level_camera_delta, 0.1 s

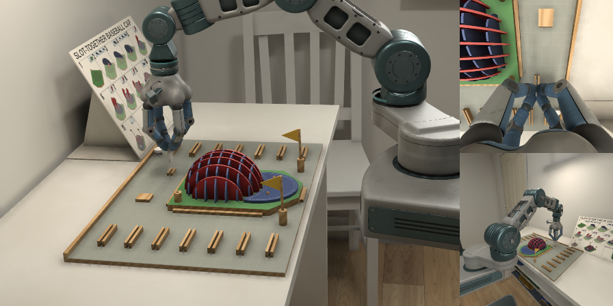R -160 582 1579, 0 100 0, -54 0 84, 5, tips 0 -12 156, 11 0 156, 0 12 156, -11 0 157. Base. Camera 1426, -2 36 93, 100 5 0

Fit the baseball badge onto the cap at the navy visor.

R515465491501500499495t500508496i485500491m500484491r516500491 B500500500
